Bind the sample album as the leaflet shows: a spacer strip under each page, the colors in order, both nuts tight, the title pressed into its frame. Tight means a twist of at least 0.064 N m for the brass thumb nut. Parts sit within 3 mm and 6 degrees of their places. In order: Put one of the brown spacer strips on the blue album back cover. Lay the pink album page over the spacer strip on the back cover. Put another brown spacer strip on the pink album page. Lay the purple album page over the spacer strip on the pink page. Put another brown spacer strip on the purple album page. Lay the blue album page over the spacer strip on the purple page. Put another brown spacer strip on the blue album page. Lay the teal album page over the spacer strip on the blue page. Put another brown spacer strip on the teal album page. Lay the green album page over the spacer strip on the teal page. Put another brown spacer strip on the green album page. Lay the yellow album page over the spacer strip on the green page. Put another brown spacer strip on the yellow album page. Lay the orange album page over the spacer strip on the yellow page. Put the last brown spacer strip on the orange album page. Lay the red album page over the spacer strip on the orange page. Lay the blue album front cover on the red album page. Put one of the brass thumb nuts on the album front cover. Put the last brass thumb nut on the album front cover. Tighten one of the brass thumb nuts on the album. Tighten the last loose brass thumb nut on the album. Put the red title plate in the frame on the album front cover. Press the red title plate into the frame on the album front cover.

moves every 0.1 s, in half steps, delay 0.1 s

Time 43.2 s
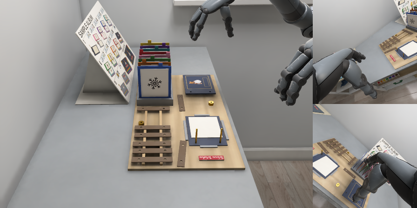C532 R540580485500600500401500488096t517487622i529606624m506607625r482607621e634581516 L571570376501600500599499512096t517513622i529394623m506393625r482393621e645593368

hold
Lm500502500
Lm500519499r501511501
Lm500544486r504542495
Li500501500m500556464r505564469
Lm500544457r504554450
Lm500521467r502527455
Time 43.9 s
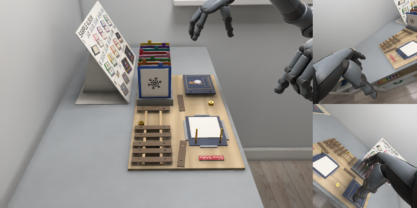C532 R540580485500600500401500488096t517487622i529606624m506607625r482607621e634581516 L571570376501600500599499512076t517513622i529395624m506445602r487447606e645593368

hold
Lm500502493r500501492
Lm500500495r500500495
Lr500499496
Rr501490501
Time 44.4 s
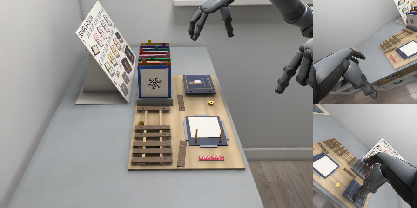C532 R540580485500600500401500488096t517487622i529606624m506607625r482607621e634581516 L571570376501600500599499512071t517513622i529395624m506456576r487461569e645593368

Rr504458495
Rr505436468
Rr504446448
Rr501474452
hold
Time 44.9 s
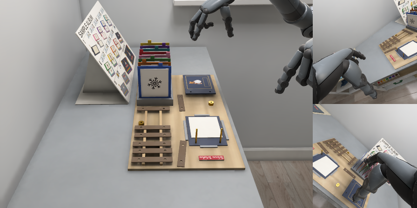C532 R540580485500600500401500488096t517487622i529606624m506607625r487541583e634581516 L571570376501600500599499512071t517513622i529395624m506456575r487460567e645593368

Rr500500492
Rr500500497
B499500497
B497500488
B494500476
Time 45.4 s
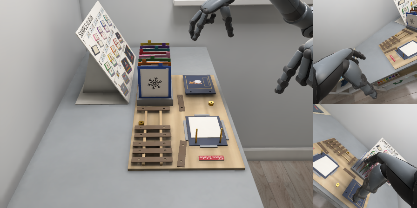C532 R541580485500600500401500488096t517487622i529606624m506607625r487540567e634581516 L571570376501600500599499511071t517513622i529395624m506456575r487460567e645593368

B491500463
R504498504 L504498504 B488501452
R504498504 L502498504 B485501443
R504500502 B483501436
B481501431
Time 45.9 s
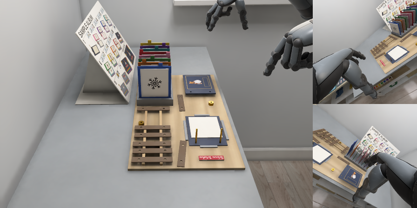C532 R559580508500600500400500505096t517487622i529606623m506607625r487540567e654581522 L571570395501600500600499495071t517513622i529395624m506456575r487460567e642593374

R502498500 B480501425
L502500500 B479501422
B479502421
B479502422
B480502425
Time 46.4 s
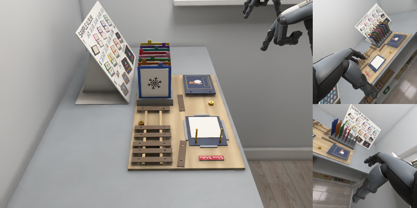C532 R599580538500600500406500533096t517487622i529606623m506607625r487540567e693581525 L578570427501600499594499467071t517513622i529395624m506456575r487460567e641593386

R500500498 B481501431
B483501436
B485501444
B488501453
R496500500 L498500498 B490501464
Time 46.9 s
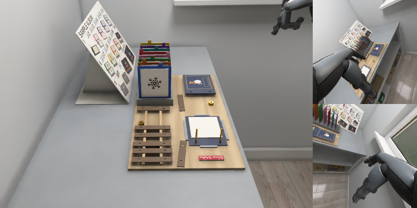C532 R638580554500600500416499554096t517487622i529606623m506607625r487540567e728581518 L592570451500600499584499445071t517513622i529395624m506456575r487460567e642593396

B493501475
R496500498 B496500487
R496500498 L496500498 B502500500
B510501514
B520501529
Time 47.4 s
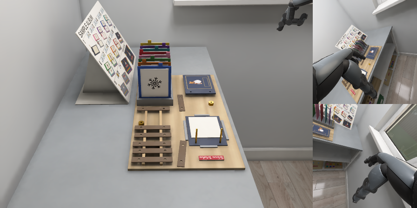C532 R648579556499600500419499559096t517487622i529606623m506607625r487540567e738581514 L595570455500600499581500441071t517513622i529395624m506456575r487460567e643593400

R490502501 L494504501 B529502542
B538502552
B545503561
R496502500 L494502497 B550503567
B551504571
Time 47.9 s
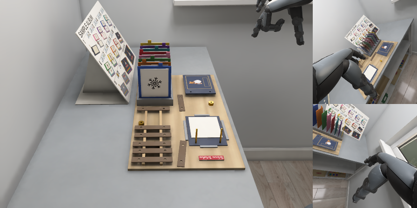C532 R605580552499600500410499543096t517487622i529606623m506607625r487540567e706581527 L573570443500600499590499457071t517513622i529395624m506456575r487460567e633593398

B551504572
R498498496 B549503569
B545503561
B539502554
R504498500 L504498500 B531502543
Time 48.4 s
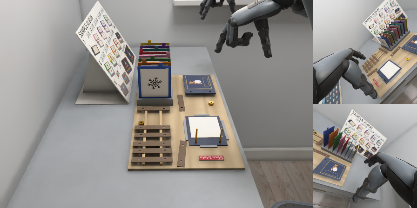C532 R549580534500600500402500518096t517487622i529606623m506607625r487540567e653581537 L547570420501600499598499482071t517513622i529395624m506456575r487460567e617593392

R508498501 B521501529
L506496503 B510501514
R510496503
hold
hold
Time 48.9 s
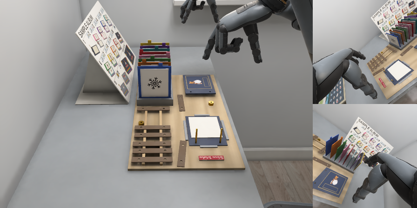C532 R536580527500600500401500511096t517487622i529606623m506607625r487540567e634581536 L541570414501600500599499489071t517513622i529395624m506456575r487460567e611593390

hold
hold
hold
hold
hold
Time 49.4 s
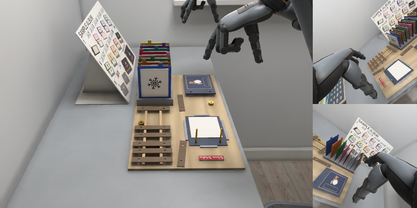C532 R536580527500600500401500511096t517487622i529606623m506607625r487540567e634581536 L541570413501600500599499489071t517513622i529395624m506456575r487460567e611593389

hold
B500500500
R500506500 L500506500
R500520500e500518500 L500520500e502518500
R500536500e500536500 L500536500e500536500
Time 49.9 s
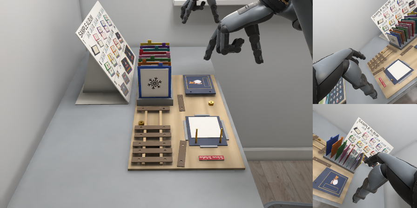C532 R536581527500600500401500511096t517487622i529606623m506607625r487540567e635581536 L541571413501600500599499489071t517513622i529395624m506456575r487460567e611593389

R500548500e502546500 L500546500e502546498
R500548500e504544498 L500548500e504544496
R500544500e502542498 L500544500e502542498
R502530498e496538502 L500530500e491538505
R500514498e494524503 L500512500e489522507
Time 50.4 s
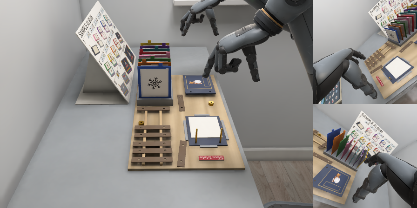C532 R536593527500600500401500511096t517487622i529606623m506607625r487540567e635592536 L541583413501600499599499489071t517513622i529395624m506456575r487460567e612604389

R500502500 L500502500e494508501
hold
hold
hold
hold
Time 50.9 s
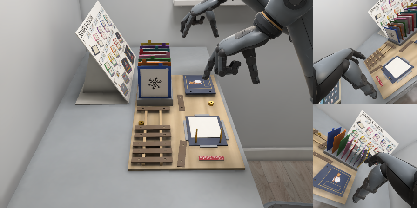C532 R536593526500600500401500511096t517487622i529606623m506607625r487540567e634595536 L541584413501600500599499489071t517513622i529395624m506456575r487460567e611607389

L497498506500502502500
L494490523502504504500e486496495
R500500500 L489478547503508508500e471492487
L487466571507514513500e458486482
L489462591508518517500e446480477
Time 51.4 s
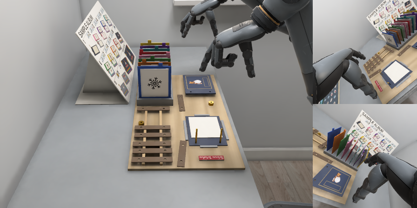C532 R536593526500600500401500511096t517487622i529606623m506607625r487540567e634595536 L539581421496600501599504485071t517513622i529395624m506456575r487460567e608606388

L495462610508522517500e432472473
L506468621507524515500e423460468
L516478624507524511500e417446466
L524496619505522507500e413434461
L528520605502518502500e414422459
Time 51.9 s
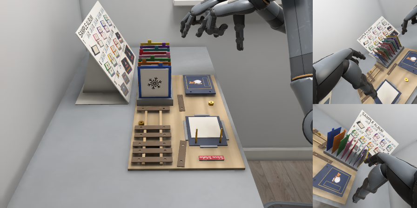C532 R536594527500600500401500511096t517487622i529606623m506607625r487540567e634595536 L540573452484598509592518466071t517513622i529395623m506456575r487460567e589596381

L522542583496512496500e418410460
L511560553495502491500e426400458
L494570523493492487500e434390457
L475572493491482485500e444382458
L455564465493472485500e460386460
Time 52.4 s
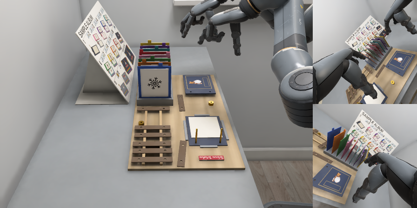C532 R536594527500600500401500511096t517487622i529606623m506607625r487540567e634595536 L542587467490600503592510463071t517513622i529395623m506456575r487460567e567571370

L441554444495462487500e472388461
L435540429497458492500e483396464
L431524423499456494500e493408467
L437512425502458496500e501418470
L444502434504462498500e502432478
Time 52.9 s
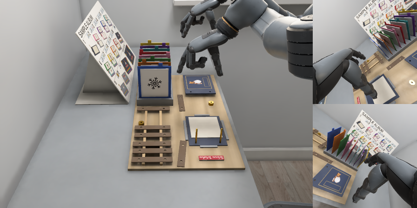C532 R536594527500600500401500511096t517487622i529606623m506607625r487540567e634595536 L526599450499600498600501499071t517513622i529395623m506456575r487460567e560542361

L455498445504470498500e506446482
L470496461502478498500e505468490
L482496478500488500500e502482496
Le500492498
hold
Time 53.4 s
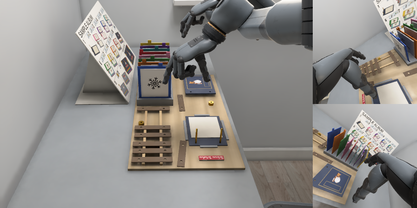C532 R536593526500600500401500511096t517487622i529606623m506607625r487540567e634596537 L517599439501600500598499520071t517513622i529395623m506456575r487460567e561530356

L502500500
hold
hold
R497498494
R490494481498496502500e490494503
R480488464494494503500e483490506
